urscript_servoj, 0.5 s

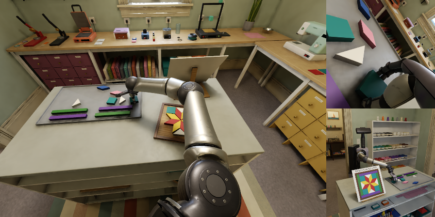R joints 97 57 68 72 66 53 -120, 616 -390 22, 0 0 -100, 84 -54 0, 48, tips 13 6 105, 20 65 106, 5 67 105, -8 34 56. Torso joints 783. Base. Head -50 47. Camera 102 -64 555, 44 -52 -73, -77 -64 0
servoj([1.6945, 1.0027, 1.1833, 1.2525, 1.1581, 0.9174, -2.0958])
rq_move(104)
set_thumb([0.013, 0.006, 0.105])
set_index([0.020, 0.065, 0.106])
set_middle([0.005, 0.067, 0.105])
set_ring([-0.008, 0.034, 0.056])
set_torso([0.783])
set_base([0.000, 0.000, 0.0000])
set_head([-0.8738, 0.8204])

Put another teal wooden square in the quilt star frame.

servoj([1.7778, 1.0778, 1.1845, 1.3546, 1.1506, 1.0053, -2.0871])
rq_move(160)
set_thumb([0.014, 0.023, 0.103])
set_index([0.019, 0.056, 0.104])
set_middle([0.005, 0.058, 0.103])
set_ring([-0.008, 0.034, 0.051])
set_base([0.000, 0.000, -0.0001])
